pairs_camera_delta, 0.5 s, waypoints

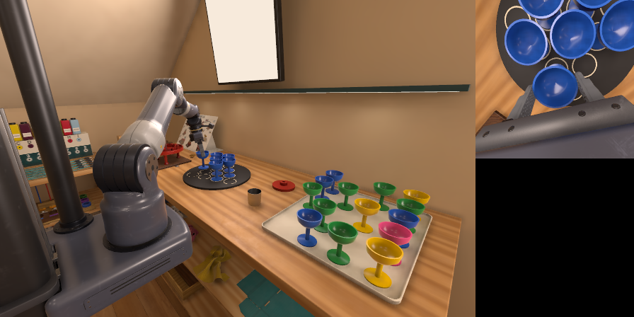R -193 -32 1173, 20 92 33, 20 29 -94, 70. Base. Camera 445, -2 -95 -30

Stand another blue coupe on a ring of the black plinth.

position x=+9 y=+20 z=+6 rotation rx=+0.1 ry=-0.2 rz=+0.0 grip=-6 | base forward=+0 left=+0 turn_left=+0.0
